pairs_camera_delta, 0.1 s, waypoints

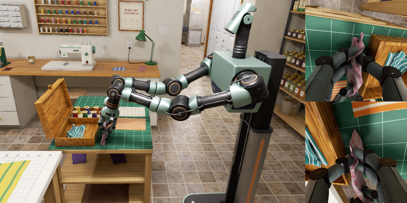R -252 113 1335, -27 93 24, 96 27 2, 0, tips 0 -10 146, 12 2 148, -12 3 148. L -242 150 1241, -29 85 43, -95 -18 -27, 0, tips 0 7 146, 12 -4 148, -12 -4 146. Base. Camera 1582, 3 -92 -40

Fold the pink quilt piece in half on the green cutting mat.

R: position x=+16 y=+22 z=+11 rotation rx=-0.2 ry=+1.6 rz=-3.7 thumb thumb_x=+0 thumb_y=+16 thumb_z=-8 index index_x=+0 index_y=-12 index_z=-7 middle middle_x=+0 middle_y=-12 middle_z=-6 | L: position x=+16 y=+23 z=+11 rotation rx=+0.3 ry=+1.6 rz=-3.7 thumb thumb_x=+0 thumb_y=-15 thumb_z=-7 index index_x=+0 index_y=+14 index_z=-7 middle middle_x=+0 middle_y=+10 middle_z=-5 | base forward=+0 left=+0 turn_left=+0.0
